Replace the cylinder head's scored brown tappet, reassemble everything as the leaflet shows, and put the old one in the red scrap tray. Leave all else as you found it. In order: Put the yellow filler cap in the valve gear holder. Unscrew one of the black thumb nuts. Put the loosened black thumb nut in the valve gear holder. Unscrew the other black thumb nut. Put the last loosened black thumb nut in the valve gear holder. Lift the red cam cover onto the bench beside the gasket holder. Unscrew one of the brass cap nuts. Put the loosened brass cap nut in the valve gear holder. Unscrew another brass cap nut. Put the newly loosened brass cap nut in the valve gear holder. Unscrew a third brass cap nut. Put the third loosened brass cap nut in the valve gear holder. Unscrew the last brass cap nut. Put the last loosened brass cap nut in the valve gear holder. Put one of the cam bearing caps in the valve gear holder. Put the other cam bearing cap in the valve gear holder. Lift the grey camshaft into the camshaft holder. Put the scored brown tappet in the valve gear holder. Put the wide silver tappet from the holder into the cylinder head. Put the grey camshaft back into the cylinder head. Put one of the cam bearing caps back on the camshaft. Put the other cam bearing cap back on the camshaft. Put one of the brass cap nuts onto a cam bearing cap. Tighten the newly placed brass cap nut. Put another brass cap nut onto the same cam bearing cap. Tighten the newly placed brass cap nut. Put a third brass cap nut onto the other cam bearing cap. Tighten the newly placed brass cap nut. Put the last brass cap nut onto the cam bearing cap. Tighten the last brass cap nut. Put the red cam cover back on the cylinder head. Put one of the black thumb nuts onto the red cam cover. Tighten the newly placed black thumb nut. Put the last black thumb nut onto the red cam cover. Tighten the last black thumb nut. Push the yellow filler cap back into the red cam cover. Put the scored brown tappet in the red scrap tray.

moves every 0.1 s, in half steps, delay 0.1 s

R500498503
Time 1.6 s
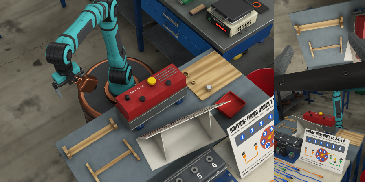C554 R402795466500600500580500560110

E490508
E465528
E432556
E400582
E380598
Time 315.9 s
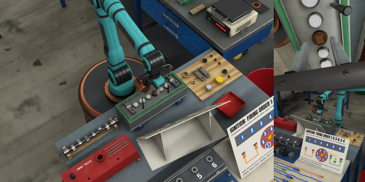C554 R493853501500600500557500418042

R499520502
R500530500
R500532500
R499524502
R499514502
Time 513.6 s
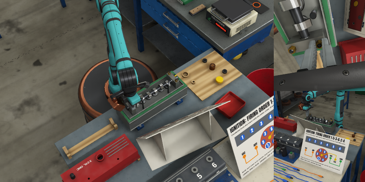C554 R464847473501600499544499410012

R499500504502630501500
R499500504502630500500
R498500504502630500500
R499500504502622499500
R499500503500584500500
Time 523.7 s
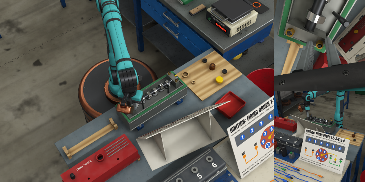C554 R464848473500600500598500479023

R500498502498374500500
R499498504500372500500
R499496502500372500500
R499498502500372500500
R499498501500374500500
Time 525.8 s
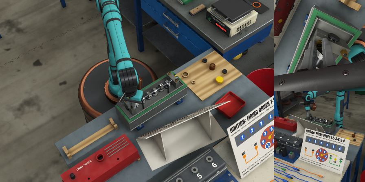C554 R464848473500600500405500531012

R499498503500576500500
R499498503500610500500
R499498503500624500500
R500498503500628500500
R499498502500628500500
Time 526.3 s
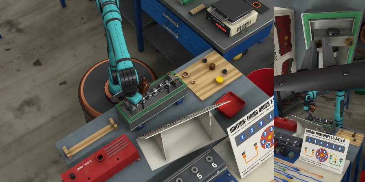C554 R464848473500600500445500584012

R498498504500628500500
R499498504500626500500
R498498504500626500500
R499498504500628500500
R499498503500628500500
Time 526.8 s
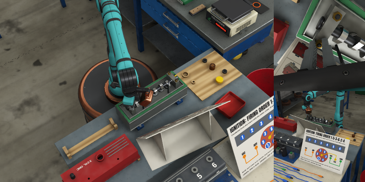C554 R464848473500600500541500591012

R498498504500628500500
R498498504500626500500
R499498504500626500500
R498498504500628500500
R499498504500628500500
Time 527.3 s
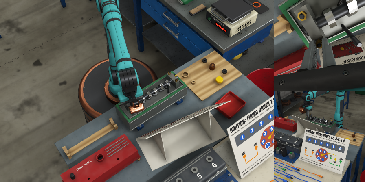C554 R464848472500600500599500514012

R500498504500628500500
R499498504500628500500
R500498504500628500500
R500498504502626499500
R501498504501626499500
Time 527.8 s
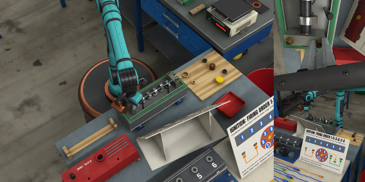C554 R464848473500600500571500430012

R499498504500626500500
R500498504500628500500
R499498504500628500500
R500498504500628500500
R501498504500626500500
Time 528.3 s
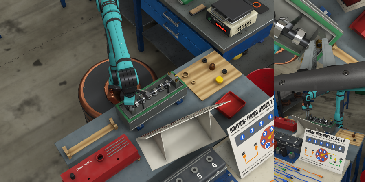C554 R464848473500600500469500405012

R501498502500594500500
R500498503500550500500
R500498503
hold
hold
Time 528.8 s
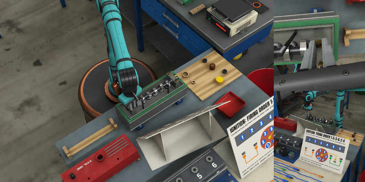C554 R464848473500600500426500433012

R500498503500500500515
R500498503500500500511
hold
hold
R500498503500488500500
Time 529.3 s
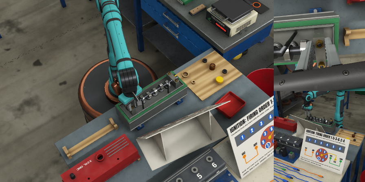C554 R464848473500600500426500433023

R500498503500448500500
R500498503500406500500
R499498501500380500500
R499498503500374500500
R501498502500374500500
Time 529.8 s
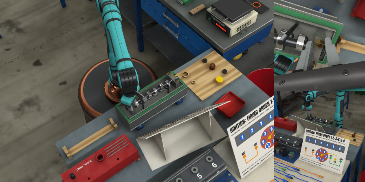C554 R464848473500600500465500406023

R500496502500374500500
R500496502500372500500
R500498502498372500500
R498498504498372499500
R500498503498374499500
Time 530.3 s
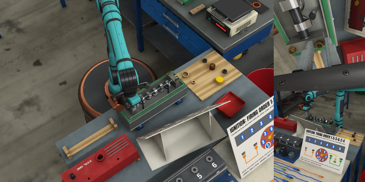C554 R464848473500600500561500420023

R500498503500374500500
R501498502500374500500
R499498503500372500500
R498496502500374500500
R500496502500374500500
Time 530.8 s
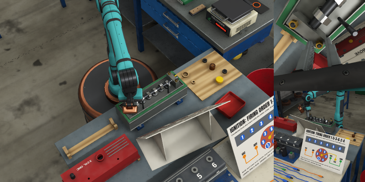C554 R464848473500600500598500519023

R499498502498374499500
R501498503498372499500
R500498503500372500500
R500498503500372500500
R499498503500374500500
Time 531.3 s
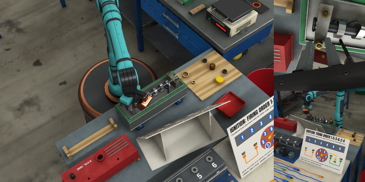C554 R464848473500600499546500589023

R499498502500374500500
R500496502500374500500
R500498502500374500500
R499498502500374500500
R499498502500372500500
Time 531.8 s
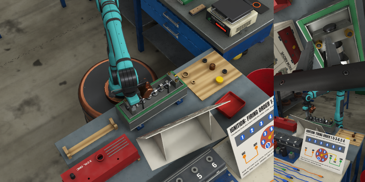C554 R464848473500600500441501581023

R500498503500386500500
R501498502501426502500
hold
hold
R499498503500500500477
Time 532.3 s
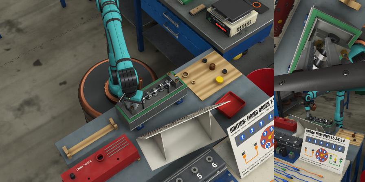C554 R464848473500600500405500531023

hold
hold
hold
R499496503500514500500
R499498503500554500500
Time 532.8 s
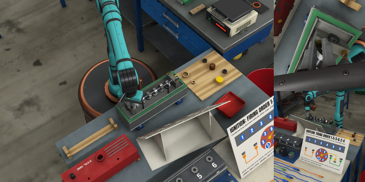C554 R464848473500600500405500531012

R499498503500594500500
R499498503500618500500
R499498503500626500500
R500498503500628500500
R498498503500628500500
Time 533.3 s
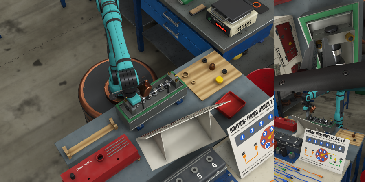C554 R464848473500600500463500593012

R499498504500628500500
R499498504500628500500
R498498504500628500500
R499498504500626500500
R499498503500626500500
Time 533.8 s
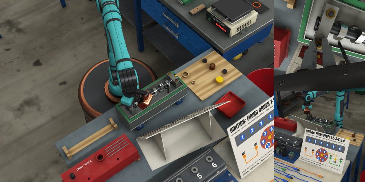C554 R464848473501600500559500581012

R498498504500628500500
R499498504500628500500
R500498504500628500500
R499498504502626501500
R499498504502626500500
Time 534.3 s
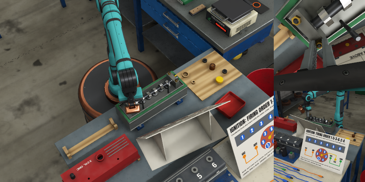C554 R464848473500600499600500493012

R500498504502628500500
R499498504500628500500
R500498504500628500500
R500498503500626500500
R499498504500626500500
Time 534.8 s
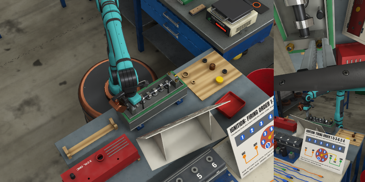C554 R464848473500600499556499417012

R500498504501628498500
R499498504501628498500
R500498504502628498500
R500498504502626500500
R499498504502612499500
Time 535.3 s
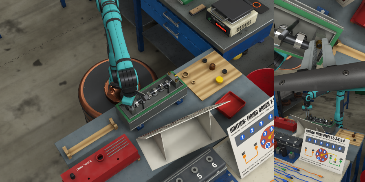C554 R464848473500600499460499408012

R499498503502572499500
R500498503502534499500
hold
hold
hold
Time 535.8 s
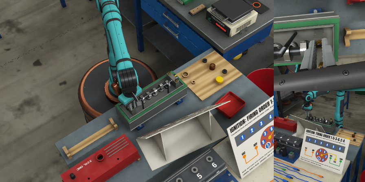C554 R464848473500600500425500433012

R500498503500498500514
R500498503500498500511
hold
hold
hold
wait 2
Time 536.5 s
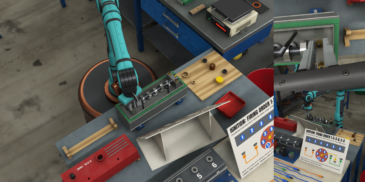C554 R464848473500600500426500433023

hold
R500496503500488500500
R500496503500448500500
R500496503500406500500
R499498501499380501500
R499498503498374501500
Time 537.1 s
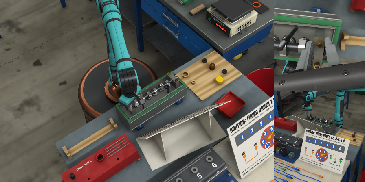C554 R464848473501600500456500410023

R499498503498374501500
R500498502500374500500
R500498502500374500500
R500498502500372500500
R498498504498372499500
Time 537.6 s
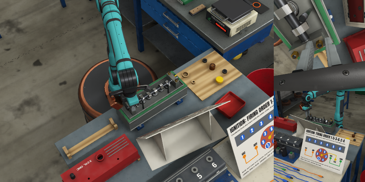C554 R464848473500600500543500410023

R500498503498372499500
R500498503500374500500
R501496502498374501500
R499496503498374501500
R500496504500374500500
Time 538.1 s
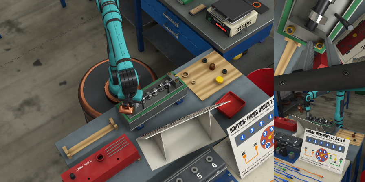C554 R464848473500600500600500499023

R500498502500374500500
R499498502500372500500
R499498502500372500500
R499498502500374500500
R500498503500374500500
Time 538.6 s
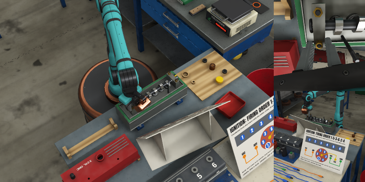C554 R464848473500600500563500578023

R499498503500374500500
R499498502500372500500
R500498502500374500500
R500498502500374500500
R501498503500374500500
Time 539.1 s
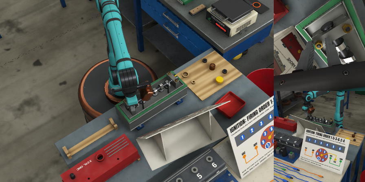C554 R464848473500600499468501595023

R501498503500372500500
R500498503501386501500
R498496501501426502500
hold
hold
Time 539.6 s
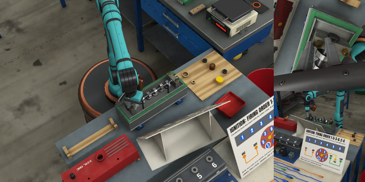C554 R464848473500600500405500532023

R501498502500500500477
hold
hold
hold
R499498504500514500500
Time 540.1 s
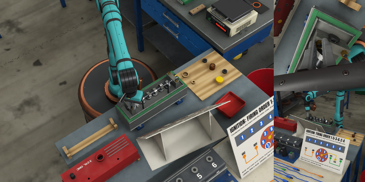C554 R464848473500600500405500531012

R499498504500554500500
R499498504500596500500
R499498503500622500500
R499498503500628500500
R500498503500630500500
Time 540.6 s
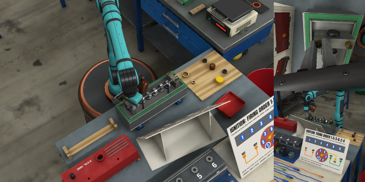C554 R464848473500600500438500578012

R500498504500630500500
R499498504498630499500
R499498504498628500500
R500498504500628500500
R499498504500628500500
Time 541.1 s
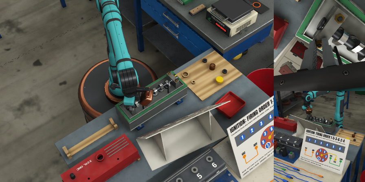C554 R464848473500600500525500597012

R499498503500630500500
R500498503500630500500
R499498504500630500500
R500498504500628500500
R499498504500628500500
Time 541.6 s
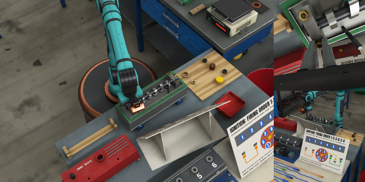C554 R464848473500600500598500519012

R500498504500628500500
R498498504500630500500
R499498504500630500500
R499498503502630499500
R500498503501628499500
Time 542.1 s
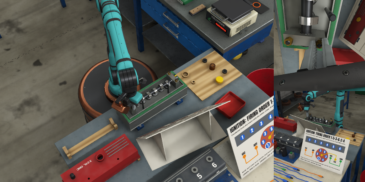C554 R464848473500600499574499433012

R499498504501628498500
R498498504502624501500
R499498504502614500500
R500498504502600500500
R499498504500582500500
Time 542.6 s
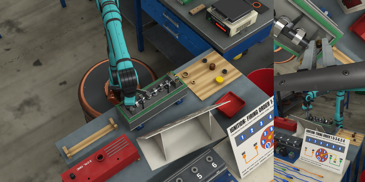C554 R464848473500600499485500401012

R499498504500564500500
R499498503500538500500
hold
hold
hold
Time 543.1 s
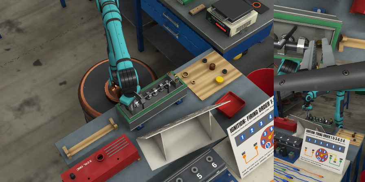C554 R464848473500600499445500417012

R499498503500502500514
R499498503500502500512
hold
hold
hold
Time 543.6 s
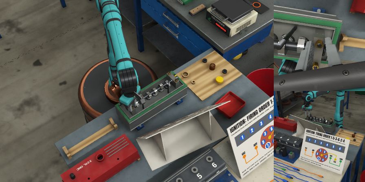C554 R464848473500600500444500417024

hold
R499480503500498500500
R497460499500496500500
R487442485500492500500
R475438466500486500500
R457448437500482500500
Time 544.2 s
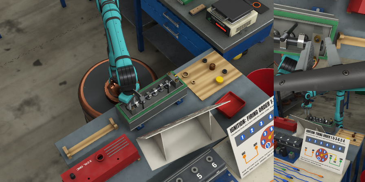C554 R463841471500600499447500415024

R444462417500482500500
R433478402500482500500
R430492399500484500527
R430502399500486500500
R431510400498486501500
